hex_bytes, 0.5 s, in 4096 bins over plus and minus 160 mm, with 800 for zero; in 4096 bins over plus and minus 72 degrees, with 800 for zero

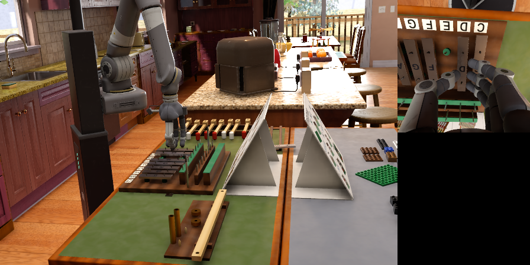R -133 544 1769, 0 100 0, 22 0 98, 13, tips 0 -19 176, 30 18 178, 0 17 178, -30 17 178. Base. Camera 627, -2 27 96, 100 6 0

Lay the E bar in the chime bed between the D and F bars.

5BE9C34838417E69C1E87800800800800800800800800800800800800800800800
